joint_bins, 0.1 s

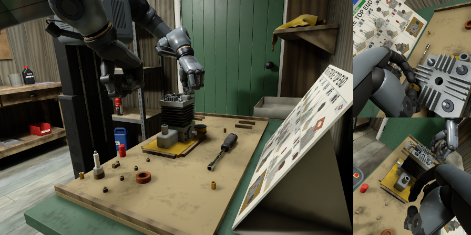R joints 11 61 -12 109 97 -83 -67, 464 -289 216, 0 0 -100, -5 100 0, 0, tips 17 34 107, 25 58 109, 6 44 75, -13 40 67. L joints 29 39 -60 119 20 -66 45, 481 4 178, -2 0 -100, -85 53 1, 1, tips 17 -34 107, 25 -60 109, 6 -44 68, -13 -40 61. Torso joints 801. Base. Camera 848 -650 301, -53 81 -26, 84 54 -5

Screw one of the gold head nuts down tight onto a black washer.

128 128 128 128 128 128 128 0 128 128 128 128 128 128 128 128 128 128 128 128 125 110 127 120 105 98 163 0 128 127 128 128 129 128 128 128 128 128 128 128 127 128 128 128
